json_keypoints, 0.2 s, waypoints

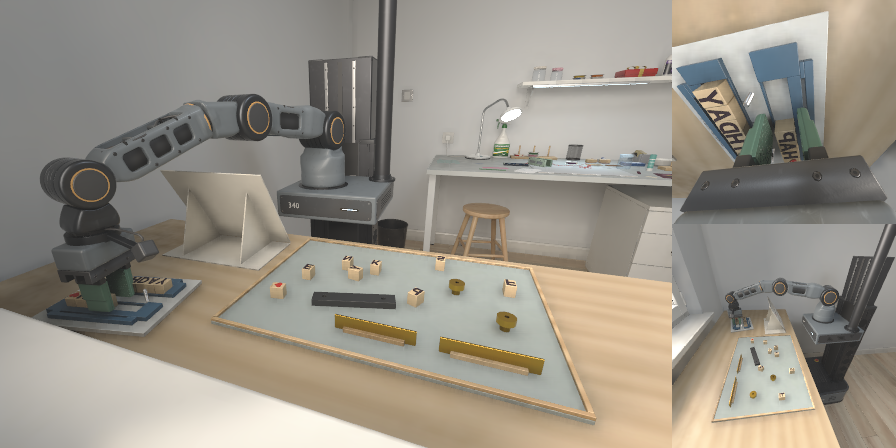R 686 -136 34, 0 0 -100, 98 19 0, 33. Base. Camera 996 361 312, -89 -31 -33, -32 95 -1
{"arm": {"points": [685.8, -135.9, 154.1, 660.0, -140.9, 34.1, 711.9, -131.2, 34.1]}, "base": [0.0, 0.0, 0.000]}

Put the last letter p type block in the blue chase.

{"arm": {"points": [682.3, -126.3, 184.1, 654.2, -131.6, 64.0, 711.2, -121.5, 64.2]}}
